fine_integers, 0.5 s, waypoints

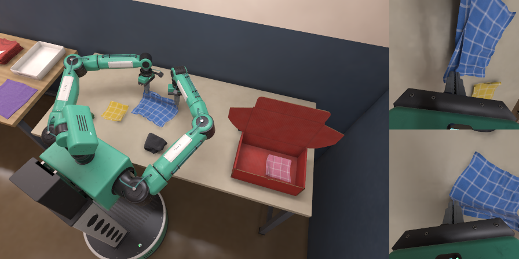R 642 -39 890, -22 -2 -97, -57 82 12, 2. L 618 167 892, -22 -3 -97, -97 -12 22, 2. Base. Camera -82 -613 2019, 46 28 -84, 53 -85 1
64211,-3940,89014,8889,-27822,-760,226,61787,16674,89200,22205,-19637,-2226,212,0,0,0

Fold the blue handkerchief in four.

67827,-3397,85516,6965,-27557,-655,444,65385,17119,85763,21741,-19211,-2928,304,-4,-14,1
